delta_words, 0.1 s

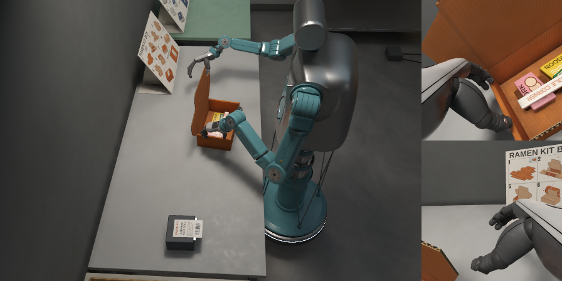R -88 1331 1591, -17 67 -73, -97 0 22, 72, tips 15 4 125, 21 90 126, 4 91 125. L -4 1387 1224, 7 98 20, 98 -2 -22, 70, tips 16 -6 124, 23 -93 124, 4 -89 125. Base. Camera 1485, -1 76 65, 100 2 0

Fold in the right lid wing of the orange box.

R right 4 down 5 near 31 ccw 2 open 1t500500500i500500500m500501500 L right 5 down 19 near 3 tipnear 1 tipright 2 close 1t499501500i498505501m500500500 B500500500
